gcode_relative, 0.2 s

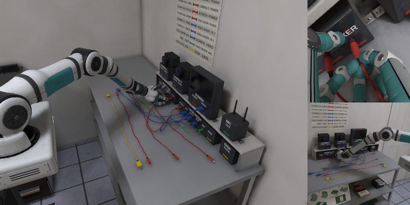R 782 428 38, 86 -5 -51, -51 -1 -86, 31, tips 0 -44 147, 11 0 147, 7 11 149, -6 11 149, -7 0 145. Base. Camera 247 -626 755, 34 78 -53, 92 -40 0

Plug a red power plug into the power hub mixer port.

G91 G1 X4.9 Y-0.1 Z0.8 A0.0 B0.0 C0.0 S16.6
